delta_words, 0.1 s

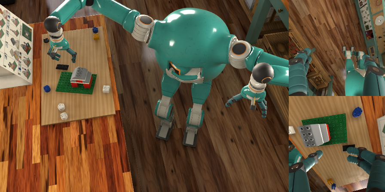R -415 1215 1048, 1 100 0, -98 1 19, 60, tips 0 -46 145, 12 31 132, -12 32 133. L 401 1126 695, 0 100 -1, -96 0 29, 126, tips 0 75 145, 12 -74 147, -12 -74 147. Base. Camera 2158, -1 83 56, 100 1 0

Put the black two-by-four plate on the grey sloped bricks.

R left 12 down 5 away 11 cw 17 close 10t500509489i500498499m500498497 L right 0 B500500500
